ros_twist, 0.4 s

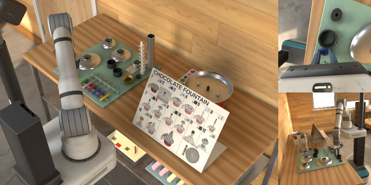R 385 499 23, 1 1 -100, 94 35 1, 26. Base. Camera -452 -906 1384, 50 53 -68, 71 -71 -3

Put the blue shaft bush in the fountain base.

twist: {linear: {x: 0.006, y: -0.012, z: 0.043}, angular: {x: 0.00, y: 0.00, z: 0.00}}
gripper: {position: 0.023}
cmd_vel: {linear: {x: 0.000, y: 0.000}, angular: {z: 0.000}}
